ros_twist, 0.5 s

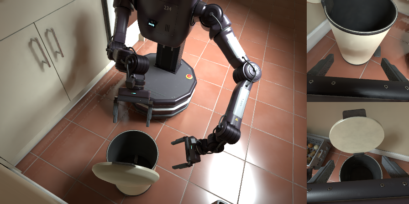R 631 131 605, 66 25 -71, 35 -94 0, 110. L 558 317 342, 32 -66 -68, -90 -43 0, 110. Camera 939 329 1192, -57 -23 -79, -44 90 7

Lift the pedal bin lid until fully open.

finished: true
